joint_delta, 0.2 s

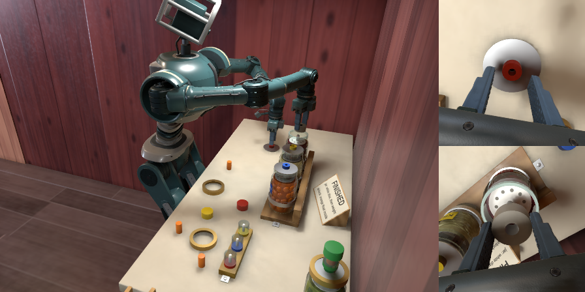R joints 96 -14 -92 53 -83 90 -91, 485 131 223, 0 0 -100, 39 92 0, 46. L joints 65 71 -91 121 70 -73 53, 347 299 45, -1 -1 -100, 0 100 -1, 42. Torso joints 402. Base. Camera 593 -1186 791, -29 83 -47, 94 34 2

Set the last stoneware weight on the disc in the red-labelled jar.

R500500500498500499499496 L500499500499500500500500 B498499500
